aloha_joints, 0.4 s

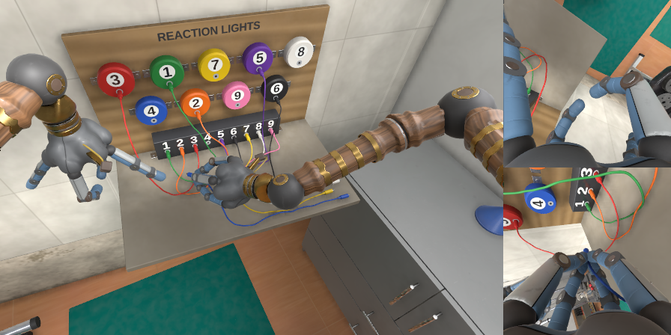R joints 28 83 -116 116 0 -49 -41, 707 118 143, 69 57 -44, -69 36 -63, 1, tips 0 -9 180, 12 0 180, 1 11 180, -9 0 181. L joints 59 84 -82 99 88 -98 26, 686 351 234, -1 -3 -100, -97 24 1, 20, tips 0 20 163, 141 0 162, 0 -20 162, -146 0 157. Torso joints 394. Base. Camera 169 184 821, 60 -24 -77, -34 -94 4
[1.027, 1.473, -1.433, 1.732, 1.532, -1.707, 0.456, 0.10, 0.000, 0.020, 0.163, 0.141, 0.000, 0.162, 0.000, -0.020, 0.162, -0.146, 0.000, 0.157, 0.491, 1.450, -2.025, 2.024, -0.005, -0.863, -0.713, 0.00, 0.000, -0.009, 0.180, 0.012, 0.000, 0.180, 0.001, 0.011, 0.180, -0.009, 0.000, 0.181, 0.394, 0.000, 0.000, 0.000]

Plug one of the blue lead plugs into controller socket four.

[1.055, 1.479, -1.443, 1.761, 1.511, -1.711, 0.508, 0.10, 0.000, 0.019, 0.162, 0.146, 0.000, 0.157, 0.000, -0.019, 0.162, -0.146, 0.000, 0.158, 0.480, 1.352, -2.019, 1.988, -0.016, -1.162, -0.666, 0.00, 0.000, 0.001, 0.174, -0.003, 0.000, 0.172, 0.000, -0.004, 0.172, 0.008, 0.000, 0.171, 0.395, 0.000, 0.000, 0.000]
